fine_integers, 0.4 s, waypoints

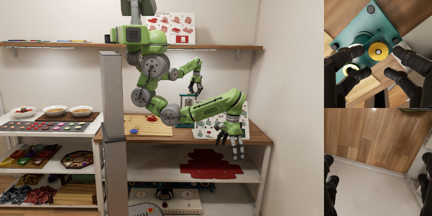R 379 -423 1014, 0 0 -100, 0 100 0, 126, tips 18 -74 147, 18 74 147, -18 74 147, -18 -74 147. L 626 443 1074, 0 1 -100, 50 -87 -1, 40, tips 19 29 146, 18 -27 146, -18 -18 144, -18 18 144. Base. Camera -233 -1230 1522, 31 90 -30, 95 -32 1
37866,-42256,101413,0,-31395,-11,12610,1844,-7384,14667,1842,7366,14673,-1842,7366,14673,-1842,-7366,14673,62644,44264,107363,-30230,-8123,-70,3976,1914,2857,14564,1842,-2718,14599,-1842,-1752,14391,-1842,1768,14382,0,0,0

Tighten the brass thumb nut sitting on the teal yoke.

37869,-42300,101405,-1,-31397,-14,12610,1844,-7381,14669,1842,7362,14675,-1842,7362,14675,-1842,-7362,14675,62629,44206,107329,-30234,-8123,-56,6093,1814,3857,14664,1842,-3836,14667,-1842,-4008,14692,-1842,3768,14682,5,-13,1
